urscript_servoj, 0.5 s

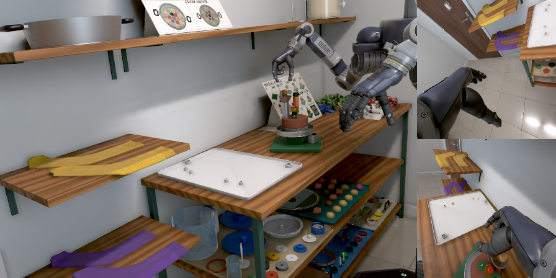R joints 92 72 -43 102 95 -99 16, 375 -398 334, 2 38 -93, 100 -5 0, 24, tips 15 20 124, 15 74 125, 7 44 74, -10 40 66, -21 38 59. L joints -93 -67 145 127 82 -114 20, 322 350 308, 0 0 -100, -100 0 0, 96, tips 15 12 123, 21 -106 124, 4 -106 125, -13 -107 122, -28 -104 102. Torso joints 581. Base. Camera 708 1270 567, 1 -96 -27, -100 2 -9
servoj([1.6003, 1.2574, -0.7537, 1.7774, 1.6502, -1.7225, 0.2749]) # right
rq_move(190) # right
set_thumb([0.015, 0.020, 0.124]) # right
set_index([0.015, 0.074, 0.125]) # right
set_middle([0.007, 0.044, 0.074]) # right
set_ring([-0.010, 0.040, 0.066]) # right
set_little([-0.021, 0.038, 0.059]) # right
servoj([-1.6218, -1.1632, 2.5275, 2.2168, 1.4312, -1.9857, 0.3552]) # left
rq_move(0) # left
set_thumb([0.015, 0.012, 0.123]) # left
set_index([0.021, -0.106, 0.124]) # left
set_middle([0.004, -0.106, 0.125]) # left
set_ring([-0.013, -0.107, 0.122]) # left
set_little([-0.028, -0.104, 0.102]) # left
set_torso([0.581])
set_base([0.000, 0.000, 0.0000])

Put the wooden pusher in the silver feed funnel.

servoj([1.4150, 1.5219, -0.8299, 2.0479, 1.4897, -1.7176, 0.6178]) # right
set_thumb([0.015, 0.019, 0.124]) # right
set_middle([0.007, 0.044, 0.073]) # right
set_little([-0.021, 0.039, 0.059]) # right
servoj([-1.6226, -1.1689, 2.5328, 2.2162, 1.4378, -1.9878, 0.3596]) # left
set_torso([0.579])
set_base([0.000, 0.000, -0.0002])
